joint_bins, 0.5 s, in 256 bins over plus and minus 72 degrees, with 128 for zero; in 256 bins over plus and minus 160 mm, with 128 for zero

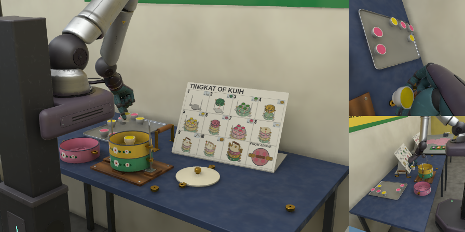R joints 1 51 32 123 42 -37 -72, 451 174 167, 11 -26 -96, 82 56 -6, 23, tips 14 21 124, 15 72 126, 6 45 62, -10 43 56, -22 42 51. Torso joints 836. Base. Camera -693 -957 659, 75 58 -30, 61 -79 -1

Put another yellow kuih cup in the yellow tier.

169 131 126 148 78 127 133 21 128 128 128 128 128 128 128 128 128 128 128 128 128 128 128 128 128 128 128
